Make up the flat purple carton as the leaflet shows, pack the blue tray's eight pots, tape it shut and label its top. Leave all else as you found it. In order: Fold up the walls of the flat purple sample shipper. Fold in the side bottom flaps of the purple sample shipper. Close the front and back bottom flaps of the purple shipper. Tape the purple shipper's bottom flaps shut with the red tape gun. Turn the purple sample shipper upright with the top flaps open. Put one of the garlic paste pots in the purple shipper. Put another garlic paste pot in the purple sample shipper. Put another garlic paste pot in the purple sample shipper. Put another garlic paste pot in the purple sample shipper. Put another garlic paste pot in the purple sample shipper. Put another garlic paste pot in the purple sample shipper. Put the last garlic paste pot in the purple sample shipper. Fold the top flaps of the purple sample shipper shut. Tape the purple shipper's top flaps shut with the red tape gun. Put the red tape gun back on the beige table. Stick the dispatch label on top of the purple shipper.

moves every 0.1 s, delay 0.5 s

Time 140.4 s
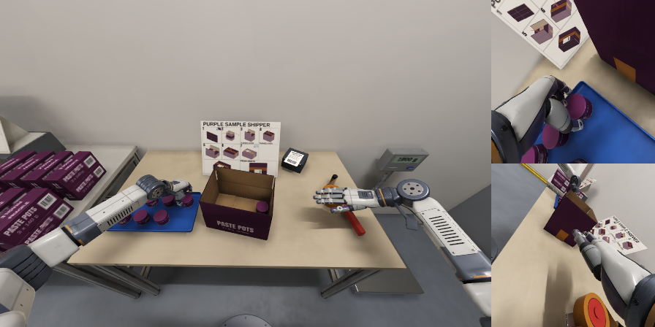C543 R589641332473596508408472528028t556604575i527643597m504650606r483644598l461620588e625606244 L432661363500600500466500406034t515488624i515421626m506456574r490460566l479461559e382599270 E500543

L507453500500501500500
L513445500500502500500m500500497r500499497l500500498
L519439499500503500500
L526435498499504499500t502482497m500500497l500499498
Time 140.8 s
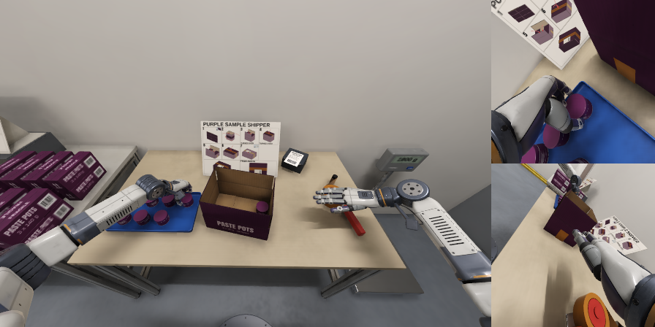C543 R589641332473596508408472528028t556604575i527643597m504650606r483644598l461620588e625606244 L432660363500600500466500406032t515486624i515422625m506456570r490460562l479460556e381598270 E500543

L532432497499504499500r499499498
L543439495499504500500
L553451492500503500500m500499499r500499499l500500499e521490534
L563469489500503500500
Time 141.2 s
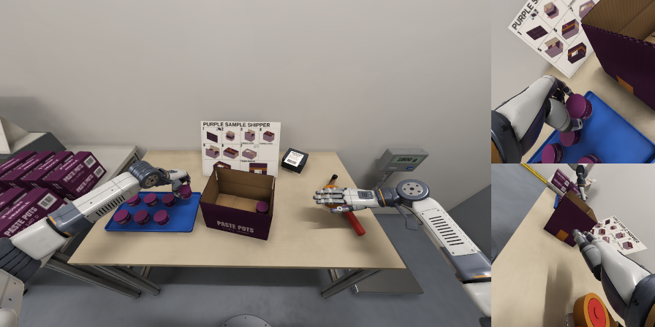C543 R589641332473596508408472528028t556604575i527643597m504650606r483644598l461620588e625606244 L434642363500600501465500406032t514486624i515422625m506456567r490460559l479459553e379592272 E500543

L567484487
L570495485
L569500485499501500500
L566502485
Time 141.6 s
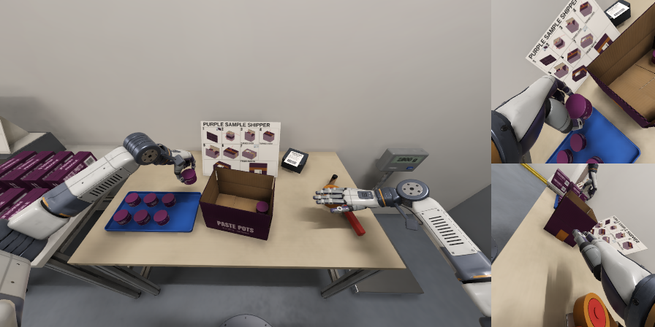C543 R589641332473596508408472528028t556604575i527643597m504650606r483644598l461620588e625606244 L447616361500600500461500408032t515486624i515422625m506456564r490458556l478458552e381587280 E500543

L560502487500501500500
L549501489
L536501492500501500500
L519500495500501500500
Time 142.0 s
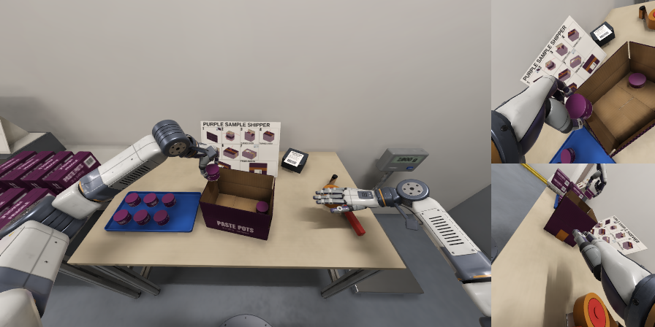C543 R589641332473596508408472528028t556604575i527643597m504650606r483644598l461620588e625606244 L473607356500600500459501409032t515486624i515422625m506455563r490458556l478458551e395587294 E500543

hold
hold
hold
L500500500
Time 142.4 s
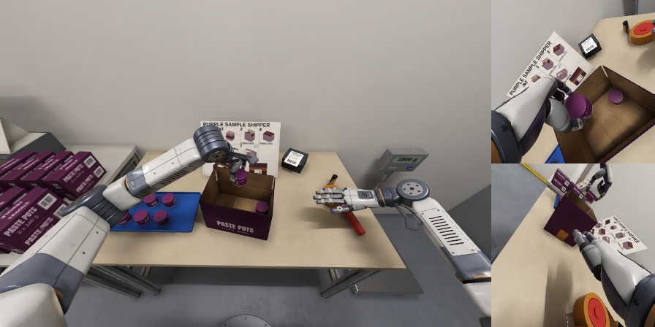C543 R589641332473596508408472528028t556604575i527643597m504650606r483644598l461620588e625606244 L497608351500600500457500410032t515486624i515422625m506455563r490458556l478458551e413590304 E500543

L500508500
L500523500e496508494
L500538501e495515490
L500548501e496520487
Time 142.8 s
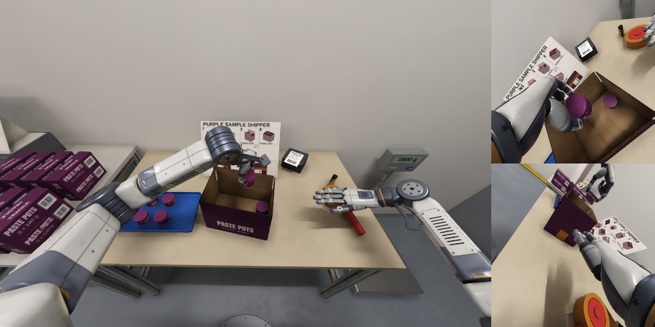C543 R589641332473596508408472528028t556604575i527643597m504650606r483644598l461620588e625606244 L503608349500600500457500410032t515486624i515422625m506455563r490458556l478458551e417590306 E500543

L501551502e498522486
L502549505e501519488
L504545508e504516491
L504544509
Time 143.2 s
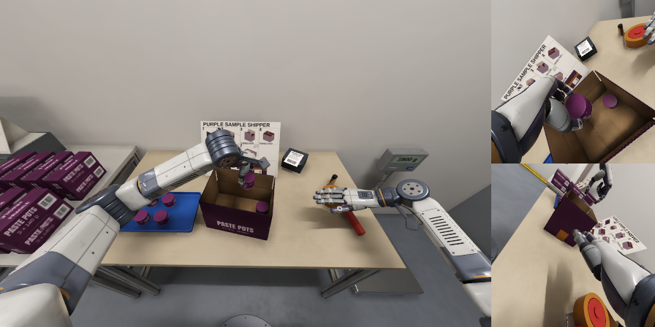C543 R589641332473596508408472528028t556604575i527643597m504650606r483644598l461620588e625606244 L503612350500600500457500410032t515486624i515422625m506455563r490458556l478458551e416592305 E500543

L504540509
L503535506
L502530503
L500528501
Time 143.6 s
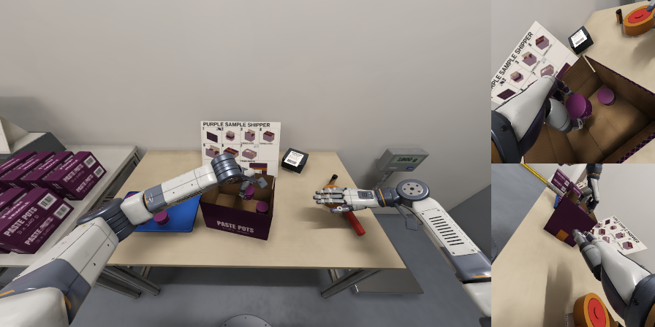C543 R589641332473596508408472528028t556604575i527643597m504650606r483644598l461620588e625606244 L503631351500600500457500410032t515486624i515422625m506455563r490458556l478458551e416600300 E500543

L500526500
L500522500
L500516500t500491499i501509499
Lt499500500i500501500
